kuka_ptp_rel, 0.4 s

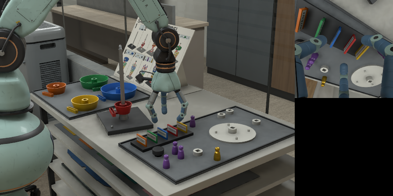R joints 20 30 113 5 30 -26, 407 -156 864, 0 0 -100, 100 3 0, 71, tips 0 -43 147, 38 22 147, -38 22 146. Torso joints 275. Base. Camera -327 -1188 1389, 51 79 -34, 83 -55 -3

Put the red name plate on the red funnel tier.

PTP_REL {A1 0.18, A2 4.95, A3 -0.59, A4 0.00, A5 -4.55, A6 -0.37}
GRIP(70.2)
